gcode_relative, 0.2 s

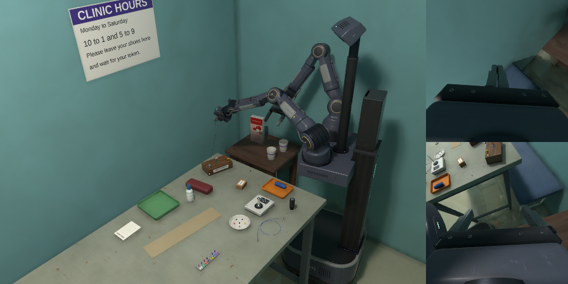R 419 -66 953, 22 72 -65, 89 -42 -16, 110. L 797 2 922, 74 -19 -64, -66 -38 -65, 3. Base. Camera -372 1792 1994, 48 -72 -50, -85 -52 -7

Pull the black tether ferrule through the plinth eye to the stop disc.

T2 G91 G1 X-0.9 Y-12.1 Z0.7 A0.9 B-1.2 C-1.6 S0.0
